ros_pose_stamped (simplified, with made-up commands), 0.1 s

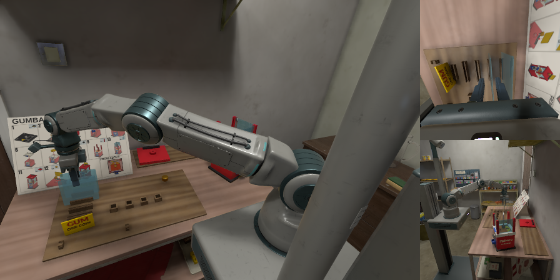R 555 507 113, 0 0 -100, 100 -1 0, 24. Base. Camera -167 377 615, 78 -43 -45, -44 -89 9
pose: {position: {x: 0.5553, y: 0.5066, z: 0.1132}, orientation: {x: 0.711, y: 0.703, z: -0.002, w: 0.001}}
gripper: {position: 0.0243}
base: {forward: 0.0000, left: 0.0000, turn_left: 0.000}

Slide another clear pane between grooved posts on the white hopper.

pose: {position: {x: 0.5553, y: 0.5066, z: 0.1118}, orientation: {x: 0.712, y: 0.703, z: -0.001, w: 0.001}}
